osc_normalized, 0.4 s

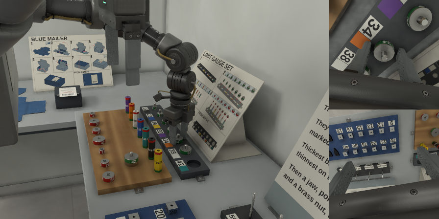R 311 -155 386, 0 0 -100, 0 100 0, 110. L 594 167 18, 0 0 -100, 91 41 0, 46. Base. Camera 172 -652 540, 37 83 -41, 92 -40 3

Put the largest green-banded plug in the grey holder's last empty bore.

[0.000, 0.000, 0.000, 0.000, 0.000, 0.000, -1.00, -0.019, -0.005, 0.111, 0.000, 0.000, 0.000, 0.16, 0.000, 0.000, 0.000]
